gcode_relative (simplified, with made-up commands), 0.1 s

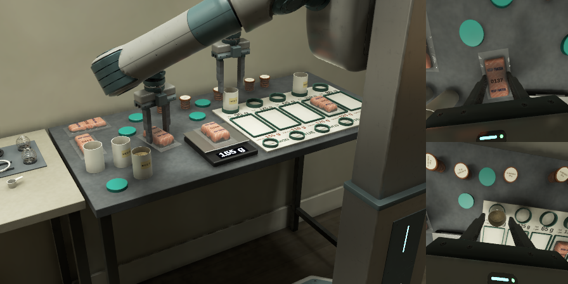R 603 59 103, 0 0 -100, 0 -100 0, 68. L 528 379 20, 0 0 -100, 19 -98 0, 55. Base. Camera -828 911 761, 78 -42 -47, -48 -88 -1

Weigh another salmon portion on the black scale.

T1 G91 G1 X-9.7 Y7.8 Z8.5 A0.0 B-0.1 C0.0 S71.0
T2 G91 G1 X0.0 Y3.7 Z13.0 A0.0 B0.0 C0.0 S29.7
